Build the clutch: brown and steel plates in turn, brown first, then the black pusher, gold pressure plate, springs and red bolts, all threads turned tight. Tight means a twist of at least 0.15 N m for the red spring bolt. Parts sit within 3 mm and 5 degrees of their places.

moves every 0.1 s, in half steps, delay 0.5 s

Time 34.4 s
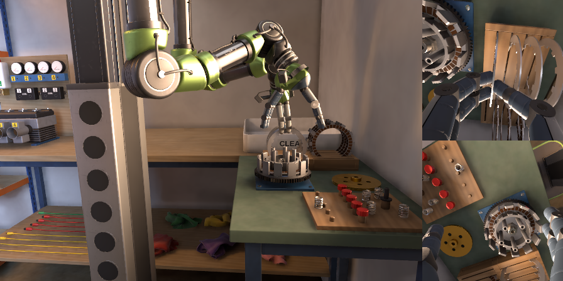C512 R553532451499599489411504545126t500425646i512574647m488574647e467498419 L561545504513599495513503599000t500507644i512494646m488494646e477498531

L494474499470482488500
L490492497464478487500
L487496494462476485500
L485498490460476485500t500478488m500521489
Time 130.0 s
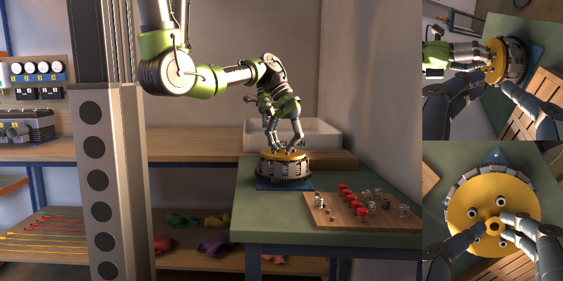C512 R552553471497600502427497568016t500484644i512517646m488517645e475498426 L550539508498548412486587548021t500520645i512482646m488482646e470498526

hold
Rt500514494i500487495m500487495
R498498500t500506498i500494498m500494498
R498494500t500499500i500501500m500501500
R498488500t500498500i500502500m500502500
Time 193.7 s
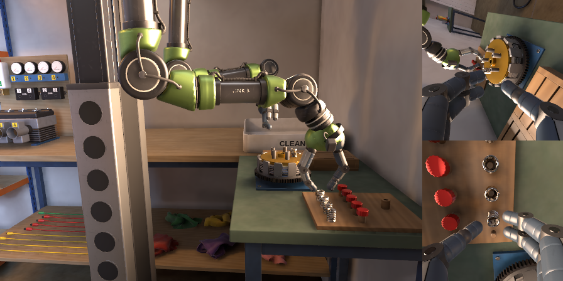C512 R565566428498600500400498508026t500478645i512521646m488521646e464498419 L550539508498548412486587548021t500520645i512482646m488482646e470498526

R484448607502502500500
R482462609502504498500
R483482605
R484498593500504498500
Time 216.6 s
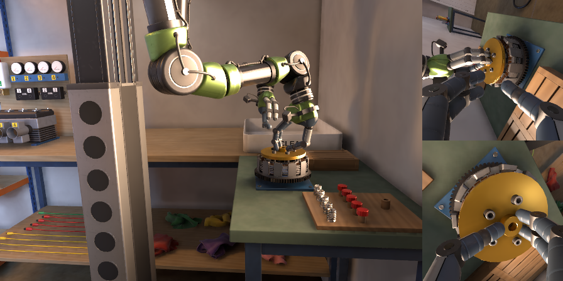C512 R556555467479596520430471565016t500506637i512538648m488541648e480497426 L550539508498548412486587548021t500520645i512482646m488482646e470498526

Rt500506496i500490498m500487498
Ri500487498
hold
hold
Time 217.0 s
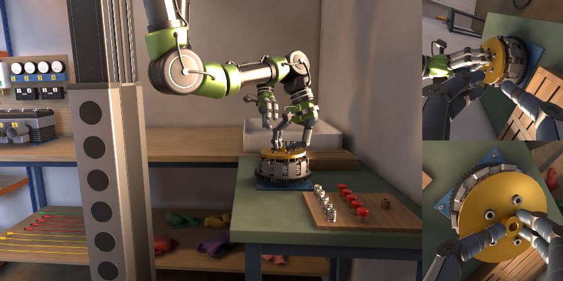C512 R556555467479596520430471565015t500507636i512539648m488540648e480497426 L550539508498548412486587548021t500520645i512482646m488482646e470498526

hold
R498492498
R498486498
R498476498
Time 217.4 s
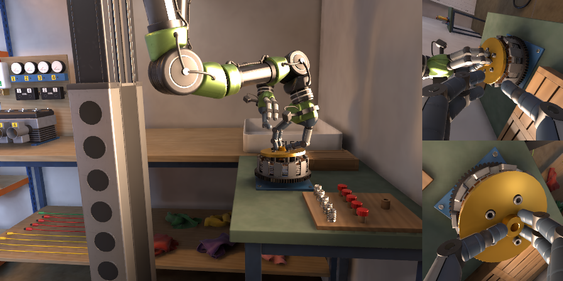C512 R556555467479596520430471565014t500509634i512540647m488541647e480497426 L550539508498548412486587548021t500520645i512482646m488482646e470498526

R498470496
R494468485504496501500
R490470467508494503500
R481480444513488504500
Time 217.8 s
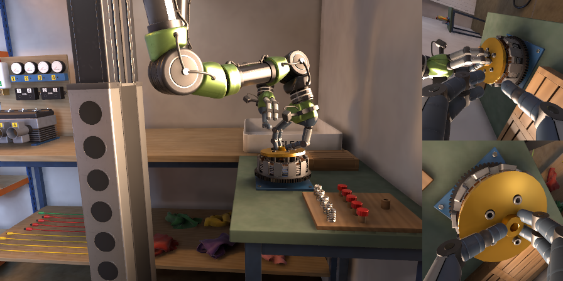C512 R556554467479596520430471565014t500509634i512540647m488541647e480497426 L550539508498548412486587548021t500520645i512482646m488482646e470498526

R474488425515486506500
R466496412515484506500
R462502408513484504500
R462508410510484503500
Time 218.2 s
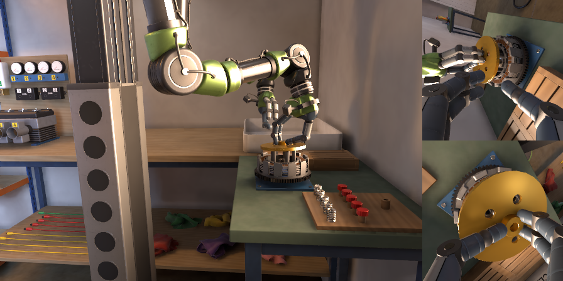C512 R556550466478595520430470564014t500509634i512540647m488541647e480497426 L550539508498548412486587548021t500520645i512482646m488482646e470498526

R461514414508484503500
R463524418504486501500
R464534422502488500500
R467548430498488500500
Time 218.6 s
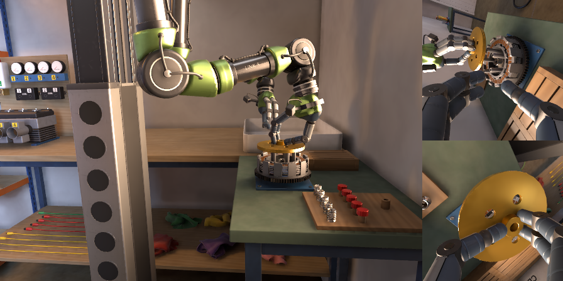C512 R552548453473593527426462555014t500509635i512540647m488541647e473498421 L550539508498548412486587548021t500520645i512482646m488482646e470498526

R472560439496490499500
R478574452494492497500
R483580466492494497500
R489578477492496497500
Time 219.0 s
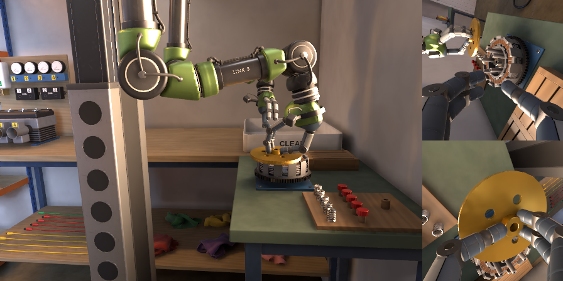C512 R545551438469591528422459546014t500508635i512540647m488540647e464498419 L550539508498548412486587548021t500520645i512482646m488482646e470498526

R494566489492498497500
R497542494494498497500
R498520498
hold
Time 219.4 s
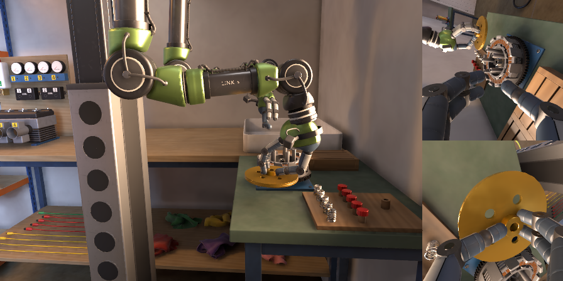C512 R541562428469592525419461543014t500508635i512539647m488540647e458498419 L550539508498548412486587548021t500520645i512482646m488482646e470498526

hold
hold
hold
R498502500
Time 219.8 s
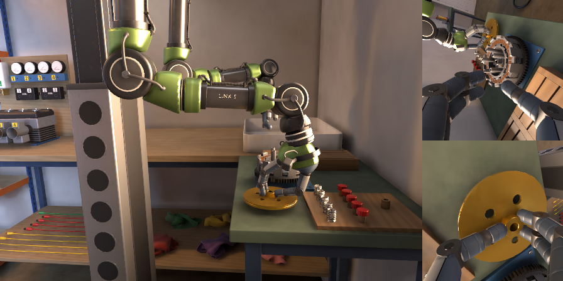C512 R540573425469593520417464543014t500508635i512539647m488540647e458498419 L550539508498548412486587548021t500520645i512482646m488482646e470498526

R498506500
R498510502
R500512502
R500512500
R498512500
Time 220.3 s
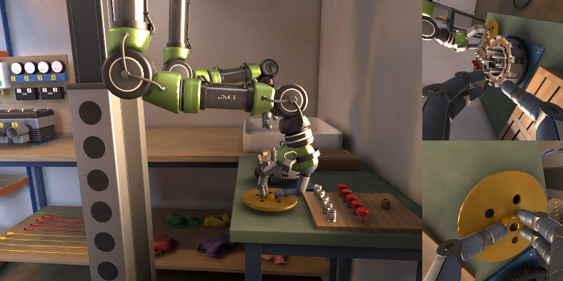C512 R540574425470593520417464543014t500508635i512539647m488540647e457498419 L550539508498548412486587548021t500520645i512482646m488482646e470498526

hold
R498502500
hold
hold
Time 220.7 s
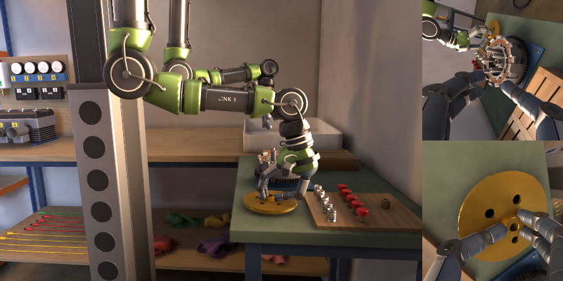C512 R540576425470593520417464543014t500508635i512539647m488540647e458498419 L550539508498548412486587548021t500520645i512482646m488482646e470498526

Rt500487508i500514500m500514500
Rt500479511i500517499m500517499
Rt500479511i500517499m500517499
Rt500478510
R498508498t500478510i500499500m500499500
Rt500478510i500496501m500496501
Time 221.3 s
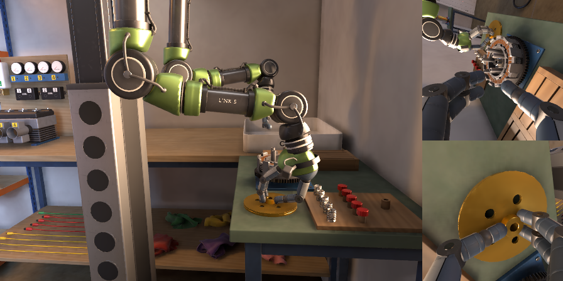C512 R540577425470593520417464543014t500508635i512539647m488540647e458498419 L550539508498548412486587548021t500520645i512482646m488482646e470498526

Rt500478510i500495501m500495501
hold
Rm500498500
Ri500499500
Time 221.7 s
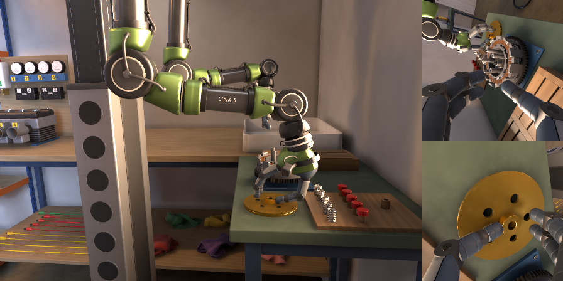C512 R540576425470593520417464543036t500503638i512556646m488557647e458498419 L549539508498548412486587548021t500520645i512482646m488482646e470498526

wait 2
R500502498t500478509
R500490498
R498474498t500478509
R498460502t500481508
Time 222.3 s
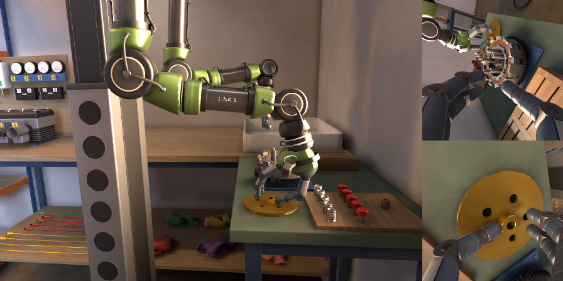C512 R540576426469593520417464543032t500503638i512552647m488552647e458498419 L549539508498548412486587548021t500520645i512482646m488482646e470498526

R505452524498502498500t500490505
R515448551498502496500t500503500
R522444574497502494500
R525440587497502494500t500505499i500501500
R526438593495502493500
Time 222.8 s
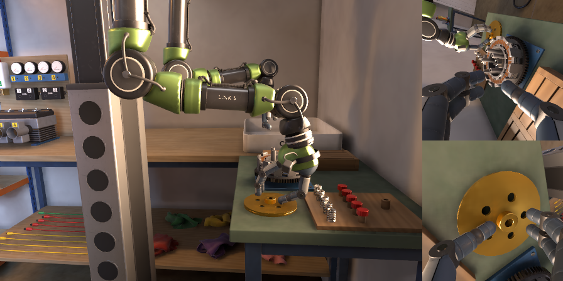C512 R540574425470593520417464543042t500492643i512551647m488552647e458498419 L550539508498548412486587548021t500520645i512482646m488482646e470498526

R527438595493502489500
R529442597490502485500
R529446599489502481500
R532454603485502478500
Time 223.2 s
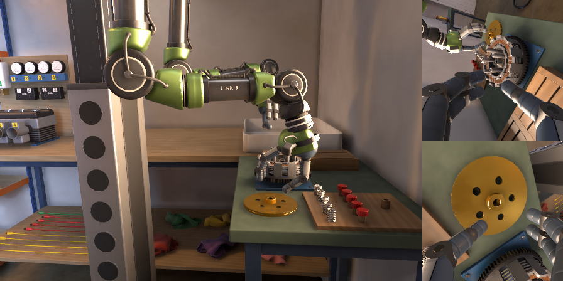C512 R542565432472594518417466544049t500486647i512551647m488552647e458498418 L550539508498548412486587548021t500520645i512482646m488482646e470498526

R532464603483502474500
R533478599483502474500
R529488587485502476500
R520494558490500483500
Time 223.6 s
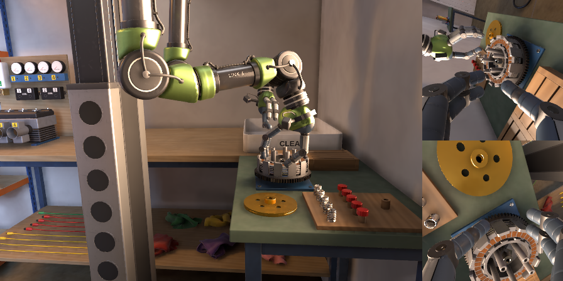C512 R547555449478596514415474547047t500488647i512552647m488552647e464498418 L550539508498548412486587548021t500520645i512482646m488482646e470498526

R508498527495500491500
hold
hold
hold
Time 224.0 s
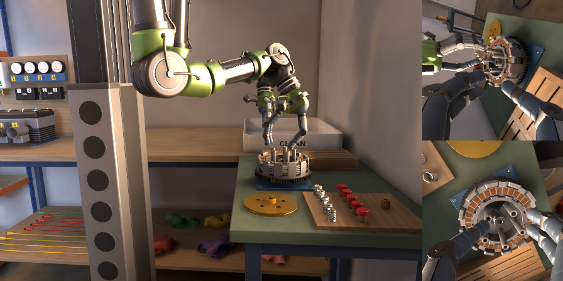C512 R554548466492600504413491549047t500488647i512552647m488552647e472498423 L550539508498548412486587548021t500520645i512482646m488482646e470498526

R498498498
Rt500504499i500491500m500510500
Rt500508497i500488500m500508500
Rt500509496i500489499m500515497
